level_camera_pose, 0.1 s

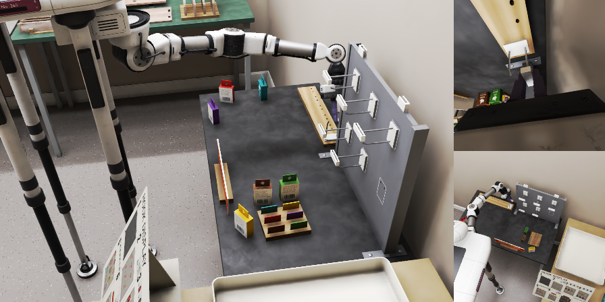R 352 945 1355, 6 87 -50, 99 0 11, 15. Base. Camera 1769, -3 62 78, 100 5 0
R588736589506587450599500511015 B500500500

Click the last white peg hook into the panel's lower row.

R588734589506587450599500511000
